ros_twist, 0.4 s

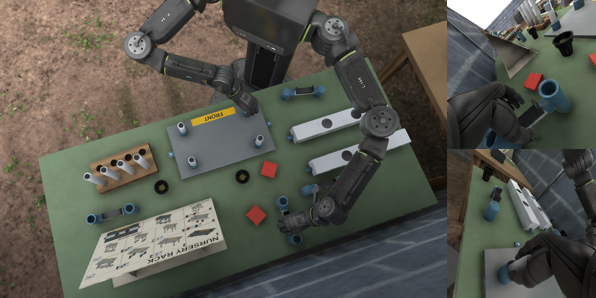R 296 63 69, -2 2 -100, 0 100 2, 20, tips 14 20 105, 18 51 105, 3 54 105, -11 47 102, -24 49 92. L 606 375 65, 0 0 -100, -71 70 0, 48, tips 13 -9 105, 18 -70 106, 3 -70 105, -10 -70 102, -23 -71 92. Base. Camera 743 190 1215, -22 -12 -97, -46 89 0

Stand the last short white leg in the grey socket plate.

right_twist: {linear: {x: -0.001, y: 0.001, z: 0.002}, angular: {x: 0.00, y: 0.00, z: 0.00}}
right_gripper: {position: 0.045}
right_thumb: {thumb_x: -0.002, thumb_y: -0.036, thumb_z: 0.001}
right_index: {index_x: -0.001, index_y: 0.047, index_z: 0.000}
right_middle: {middle_x: 0.000, middle_y: 0.033, middle_z: 0.000}
right_ring: {ring_x: 0.000, ring_y: 0.052, ring_z: 0.000}
right_little: {little_x: -0.003, little_y: 0.045, little_z: 0.000}
left_twist: {linear: {x: 0.001, y: 0.002, z: -0.029}, angular: {x: 0.00, y: 0.00, z: 0.00}}
left_gripper: {position: 0.048}
left_thumb: {thumb_x: 0.000, thumb_y: 0.000, thumb_z: 0.000}
left_index: {index_x: 0.000, index_y: 0.000, index_z: 0.000}
left_middle: {middle_x: 0.000, middle_y: 0.000, middle_z: 0.000}
left_ring: {ring_x: 0.000, ring_y: 0.000, ring_z: 0.000}
left_little: {little_x: 0.000, little_y: 0.000, little_z: 0.000}
cmd_vel: {linear: {x: 0.000, y: 0.000}, angular: {z: 0.000}}
